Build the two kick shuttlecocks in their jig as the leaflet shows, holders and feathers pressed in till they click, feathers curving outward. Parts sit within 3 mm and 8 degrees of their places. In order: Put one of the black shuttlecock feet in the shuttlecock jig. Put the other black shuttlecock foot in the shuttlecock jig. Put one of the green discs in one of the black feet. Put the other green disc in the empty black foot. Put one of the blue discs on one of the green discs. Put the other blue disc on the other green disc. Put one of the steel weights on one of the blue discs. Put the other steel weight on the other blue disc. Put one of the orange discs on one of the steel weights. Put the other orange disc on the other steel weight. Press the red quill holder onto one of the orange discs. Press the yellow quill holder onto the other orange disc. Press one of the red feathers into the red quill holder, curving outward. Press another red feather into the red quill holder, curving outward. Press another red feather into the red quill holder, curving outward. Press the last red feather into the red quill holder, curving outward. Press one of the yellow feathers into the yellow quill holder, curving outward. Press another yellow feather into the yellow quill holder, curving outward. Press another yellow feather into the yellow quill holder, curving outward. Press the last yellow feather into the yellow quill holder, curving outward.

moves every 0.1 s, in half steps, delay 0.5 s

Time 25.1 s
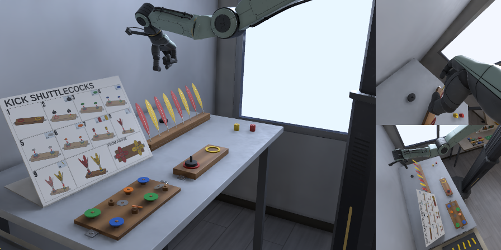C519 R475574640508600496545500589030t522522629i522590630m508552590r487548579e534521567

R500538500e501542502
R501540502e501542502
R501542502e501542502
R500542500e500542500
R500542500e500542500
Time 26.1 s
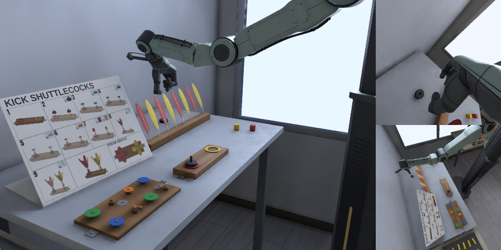C519 R475599640508600496545500589030t522522629i522590630m508552590r487548579e534545567

R500540500e500540500
R500540500e500542500
R500534500e500542500
R500526500e500538500
R500516500e500524500
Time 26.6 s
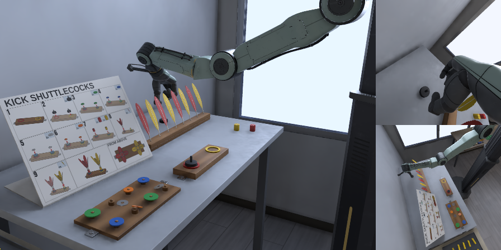C519 R475610640508600496545500589030t522522629i522590630m508552590r487548579e534556567

hold
hold
R502500499
hold
hold
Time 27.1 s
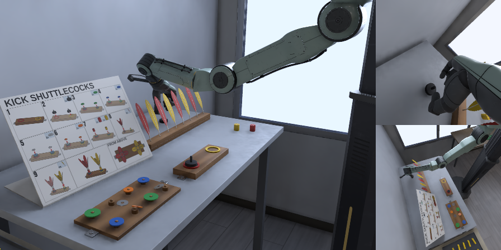C519 R475620640508600496545500589030t522522629i522590630m508552590r487548579e534567567

R500518500
R500534497
R500540497
R500534500500498500500
R500520500
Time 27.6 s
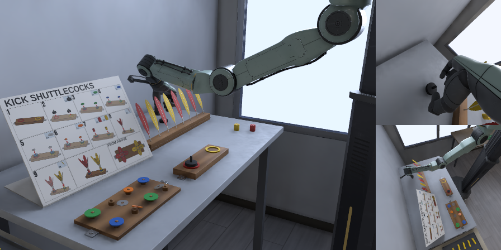C519 R475621640508600496545500589030t522522629i522590630m508552590r487548579e534569567

hold
hold
Rt500502500i500498500
Rt500505500i500495500
Ri500495500
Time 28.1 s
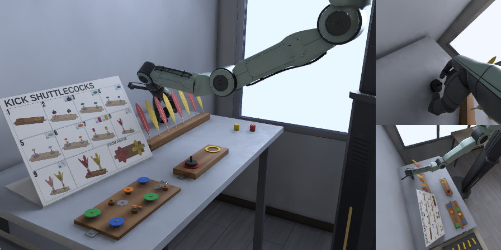C519 R475629639508600496544500590030t522522629i522590630m508552590r487548579e534569567

Rt500504500i500495500
Rt500504500i500495500
Ri500495500
Rt500503500i500498500
Rt500500499i500497499m500500499
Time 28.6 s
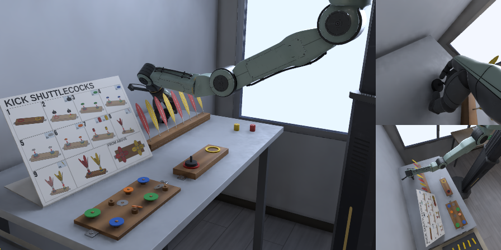C519 R475629639508600496544500590025t522525629i522587630m508552590r487548579e534569567

Rt501504498i501494497m500500496r500500497
Rt501507497i501492496r500500496
Rt501507498i501493497m500500496
Rt501508498i502491498m500500496r500500497
Rm500500496r500500497
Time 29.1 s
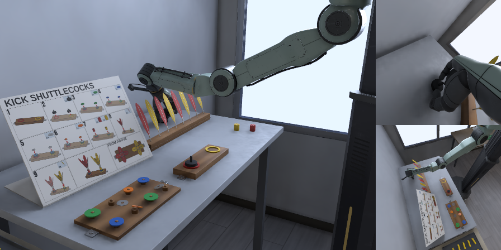C519 R475629639508600496544500590019t522529629i523582631m508552589r487548579e534569567

R501502502i501491497m500500496r500500497
Rm500500496r500501497
hold
R500498500m500501497r500501497
R501490502e501486502
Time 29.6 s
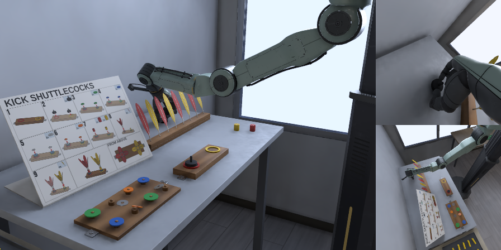C519 R475629639508600496544500590017t522530629i523581630m508552583r487548574e534569567

R501478502t500508497m500501498r500501498e501474502
R502468499e500464500
R500460497r500502498e500460500
R499452498e500456500
R500448500e500456500
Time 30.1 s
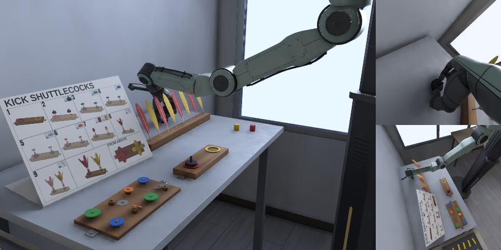C519 R475629639508600496544500590017t523530629i523580630m508553578r487550570e534569567

R500448500e500456500
R500450500e498456501
R500456500e498458501
R500462500e500460500
R500462500e500460500
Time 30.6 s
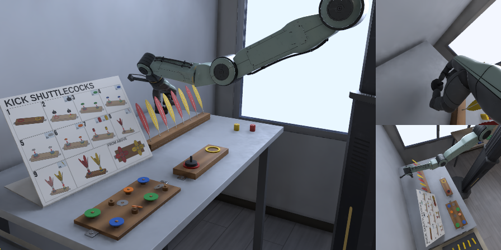C519 R475618639508600496544500590018t522530629i523581631m508554576r487552567e534559567

R500460500e500458500
R500458500e500458500
R500458500e501458502
R500460500e501458502
R500458500e501458502
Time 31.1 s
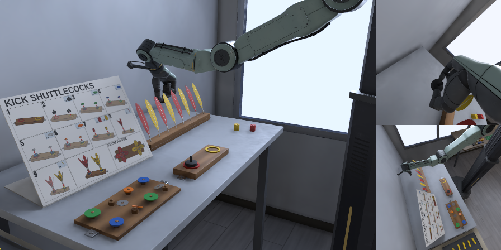C519 R475605639508600496544500590018t522530629i523581631m508554576r487552567e534548567

R500458500e501460502
R502460499e501460502
R502458499e501458502
R500458500e501456502
R500458500e500456503
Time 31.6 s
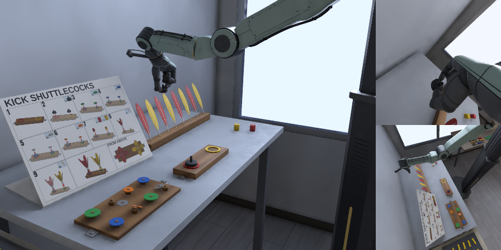C519 R475594639508600496544500590018t522530629i523581631m508554576r487552567e534536567

R500458500e501458502
R500458500e501458502
R500458500e501458502
R500458500e501458502
R500462500e501458502
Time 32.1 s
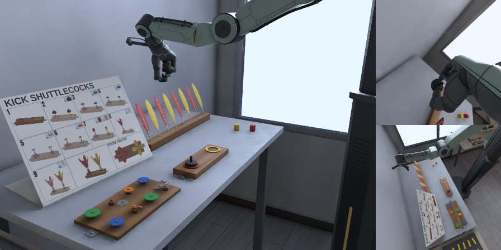C519 R475582639508600496544500590018t522530629i523581631m508554576r487552567e534524567

R501468502e501458502
R500476500e501464502
R500486500e500480500
R500494500
hold
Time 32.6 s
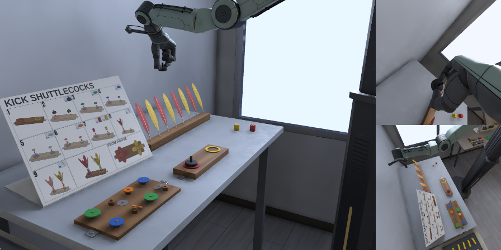C519 R475570639508600496544500590018t522530629i523581631m508554576r487552567e534513567

R500498500
hold
hold
R502480499
R504468492
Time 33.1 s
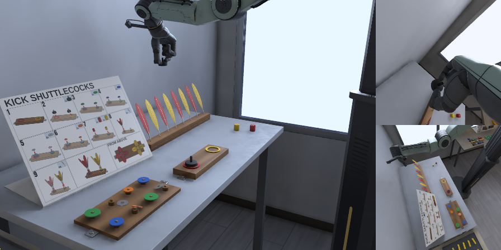C519 R475566639508600496544500590018t522530629i523581631m508554576r487552567e534505567

R514482472500498500500
R524506452500494500500
R532524436500492500500
R538540424499492498500
R542550419499490498500
R541552417499490498500
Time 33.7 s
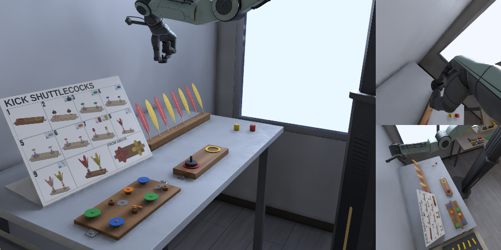C519 R476562638508600496544500590018t522530629i523581631m508554576r487552567e536510565

R541552417499492498500
R542552419499492498500
R542550419499490498500
R541550417499490498500
R541552417500490500500
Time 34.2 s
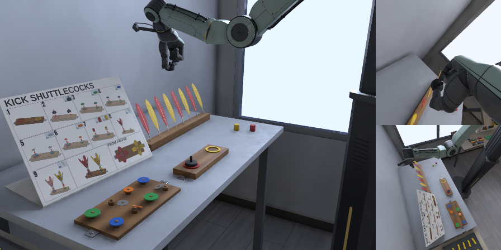C519 R485570621508600497537500593018t522530629i523581631m508554576r487552567e547528553

R539552419498490501500
R539550419497492500500
R540550420499492498500
R540550420499490498500
R542550419499490498500
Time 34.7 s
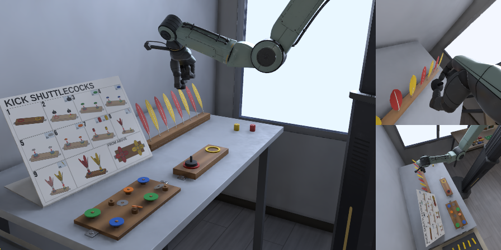C519 R496584598508600498528500596018t522530629i523581631m508554576r487552567e565544538

R542550419497490500500
R540550420498490501500
R540550420500492500500
R539548421499492498500
R533544433497492500500
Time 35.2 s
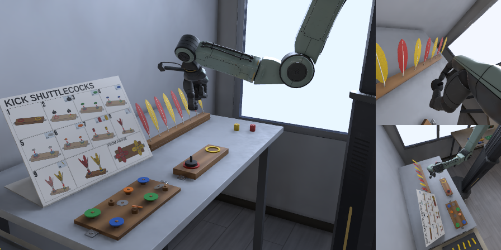C519 R507598576509600499519500598018t522530629i523580631m508554576r487552567e584552526

R523538451497494500500
R515532469497496500500
R508528484
R504522495
hold
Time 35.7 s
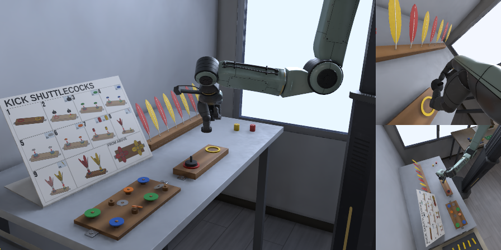C519 R520613551509600500510499600018t522530629i523580631m508554576r487552567e603556520

R500500500
hold
hold
R500482500
R500470500
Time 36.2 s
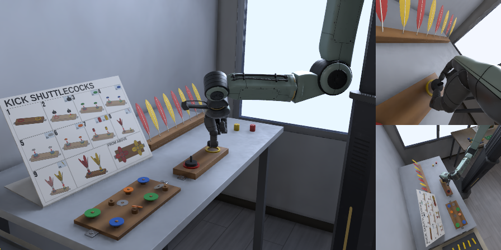C519 R523620545509600500507500600018t522530629i523580631m508554576r487552567e605556520

hold
R500504500
R500518500
R500522500
R500516500
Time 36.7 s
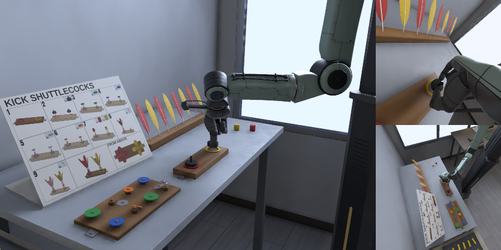C519 R523619545509600499507500600018t522530629i523580631m508554576r487552567e605556520

hold
hold
hold
R502508499
R502518499
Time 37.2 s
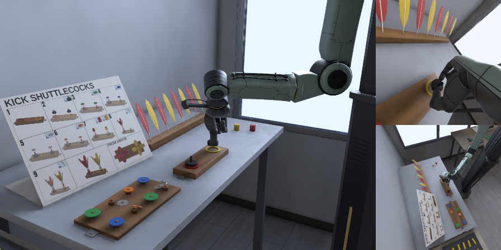C519 R523620545509600499507500600018t522530629i523580631m508554576r487552567e605556520

R500518500
R500514500
R500508500t500508496i502491497
hold
hold
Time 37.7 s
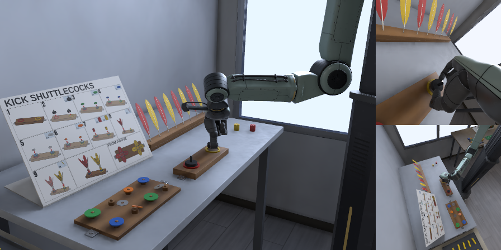C519 R523622545509600499507500600018t522530629i523580631m508554576r487552567e605556520

Rt500504498i500495498
Rt500499500i499500500
hold
Rt500499500i500501500
Rt500499500
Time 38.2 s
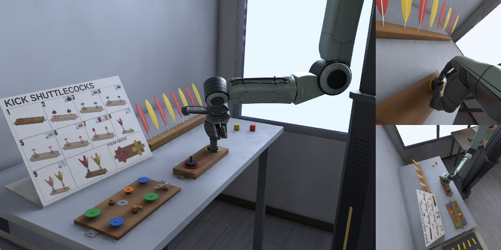C519 R523624545509600499507500600017t522530629i524581631m508554576r487552567e605556520

Rt500498500i500501500
Rt500494500i500505500m500500501r500500501
Rt499492501i499509499m500499506r500498505
Rt500495500i499507499m500500507r500498506
Rt500499500i499502500m500500507r500499506
Rm500500507r500499506
Ri500499500m500499506r500499506
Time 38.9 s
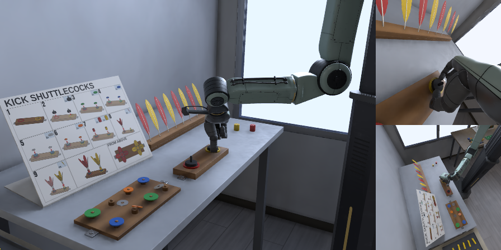C519 R523624545509600499507500600020t522528629i523583631m508554576r487552567e605556520

R499490498r500499504
R499472498r500499502
R490458483500496500500
R475454456500490500500
R461460434500486500500
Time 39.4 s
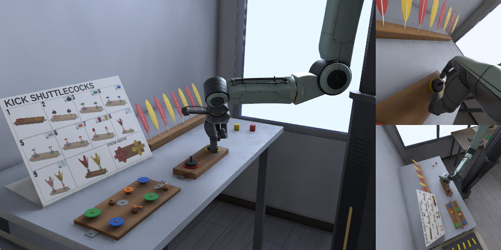C519 R523624545509600499507500600030t522522629i522590630m508553586r487550575e605556520

R452472419500484503500
R448478409498482504500
R447480408497482502500
R448480409498482501500
R448480409498482501500
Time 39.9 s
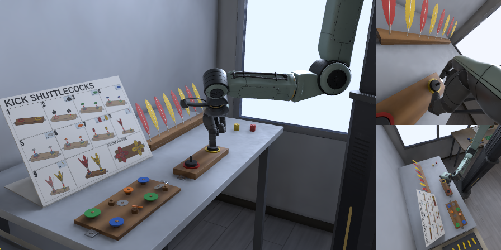C519 R520616540509600500504500600029t522522629i522590630m508552589r487548579e604556520

R448480409497482502500
R447480408496482505500
R448480409498482504500
R448480409497482502500
R448480409497482502500
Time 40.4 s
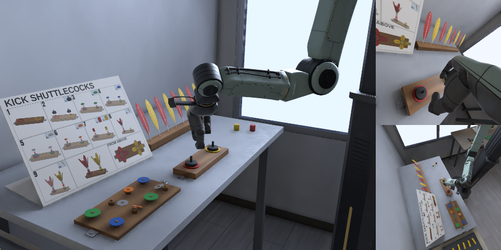C519 R506609516506600501487500599029t522522629i522590630m508552589r487548579e592554514

R448480409498482504500
R448480414498482504500
R452480419498482504500
R462484431498486504500
R473488450497490502500
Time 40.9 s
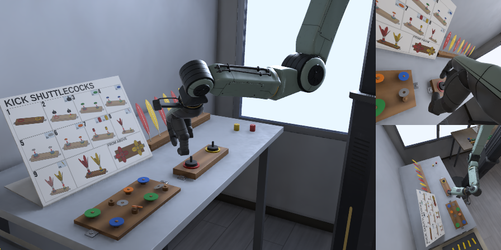C519 R490603488503600501469500595029t522522629i522590630m508552589r487548579e575548501

R484494472
R493496490498498501500
hold
hold
hold
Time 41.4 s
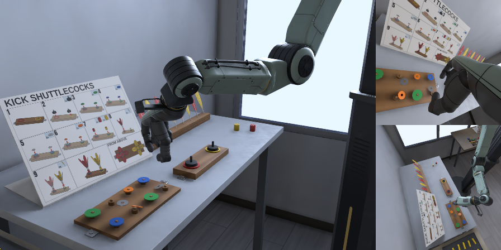C519 R478599468501600501455499589029t522522629i522590630m508552589r487548579e566541491

R501504502
R500516500e501516502
R500534500e500534500
R501546502e500544500
R500552500e500542500
